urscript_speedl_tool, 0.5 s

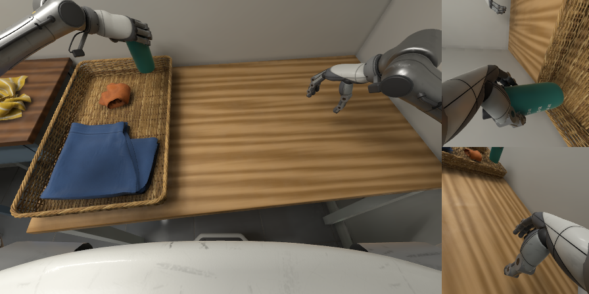R 326 437 442, 0 100 0, -58 0 81, 77, tips 11 4 134, 25 97 136, 6 98 135, -11 98 131. L -303 376 678, 0 67 74, -100 0 0, 66, tips 12 -10 134, 26 -92 135, 7 -93 136, -11 -90 131. Base. Head 0 58. Camera 1361, 0 85 53, 100 0 0

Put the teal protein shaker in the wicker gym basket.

speedl(in_tool([0.000, 0.000, 0.000, 0.00, 0.00, 0.00]), a=5) # right
rq_move(65) # right
set_thumb([0.000, 0.000, 0.000]) # right
set_index([0.000, 0.000, 0.000]) # right
set_middle([0.000, 0.000, 0.000]) # right
set_ring([0.000, 0.000, 0.000]) # right
speedl(in_tool([0.055, 0.012, 0.043, 0.00, 0.00, 0.00]), a=5) # left
rq_move(129) # left
set_thumb([0.000, 0.000, 0.000]) # left
set_index([0.000, 0.000, 0.000]) # left
set_middle([0.000, 0.000, 0.000]) # left
set_ring([0.000, 0.000, 0.000]) # left
set_base([0.000, 0.000, 0.000])
set_head([0.00, 0.00])
